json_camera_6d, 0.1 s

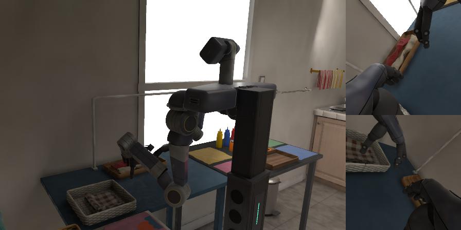R -46 256 1441, -22 94 25, -95 -26 18, 92, tips 15 -7 124, 21 100 126, 4 100 125, -13 101 122, -28 99 105. L -198 274 1363, -5 94 33, 6 33 -94, 93, tips 15 7 124, 21 -101 125, 3 -100 125, -13 -101 121, -28 -100 105. Base. Camera 706, 4 -98 -22
{"right": {"position": [-0.046, 0.256, 1.441], "rotation": [-0.234, 0.200, -0.952, -0.948, -0.264, 0.177], "gripper": 0.092, "thumb": [0.015, -0.007, 0.124], "index": [0.021, 0.100, 0.126], "middle": [0.004, 0.100, 0.125], "ring": [-0.013, 0.101, 0.122], "little": [-0.028, 0.099, 0.105]}, "left": {"position": [-0.198, 0.274, 1.363], "rotation": [0.997, 0.030, 0.073, 0.058, 0.333, -0.941], "gripper": 0.093, "thumb": [0.015, 0.007, 0.124], "index": [0.021, -0.101, 0.125], "middle": [0.003, -0.100, 0.125], "ring": [-0.013, -0.101, 0.121], "little": [-0.028, -0.100, 0.105]}, "base": [0.000, 0.000, 0.000]}

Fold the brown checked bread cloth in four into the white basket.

{"right": {"position": [-0.020, 0.258, 1.468], "rotation": [-0.305, 0.197, -0.932, -0.929, -0.275, 0.247], "gripper": 0.096, "thumb": [0.015, -0.011, 0.124], "index": [0.021, 0.105, 0.125], "middle": [0.004, 0.105, 0.125], "ring": [-0.013, 0.105, 0.122], "little": [-0.028, 0.103, 0.103]}, "left": {"position": [-0.177, 0.279, 1.370], "rotation": [0.985, 0.006, 0.173, 0.160, 0.345, -0.925], "gripper": 0.096, "thumb": [0.015, 0.011, 0.124], "index": [0.021, -0.105, 0.125], "middle": [0.004, -0.105, 0.125], "ring": [-0.013, -0.105, 0.122], "little": [-0.028, -0.103, 0.103]}, "base": [0.000, 0.000, 0.000]}
